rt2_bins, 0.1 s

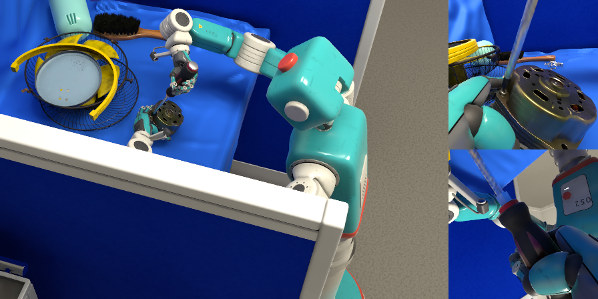R 407 -23 201, 8 99 8, -80 12 -59, 0, tips 10 30 78, 14 33 80, 3 28 77, -8 31 78, -18 32 70. L 456 -51 38, -38 -68 -62, -72 64 -26, 63, tips 10 18 75, 14 -72 81, 2 -72 82, -8 -72 79, -19 -66 69. Camera 67 981 1457, 12 -57 -81, -96 -27 4

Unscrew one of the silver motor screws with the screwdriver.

0 131 128 129 142 132 103 254 128 128 128 128 128 128 128 128 128 128 128 128 128 128 128 128 128 128 128 128 128 0 128 127 129 128 130 128 128 129 128 128 128 128 128 128 128
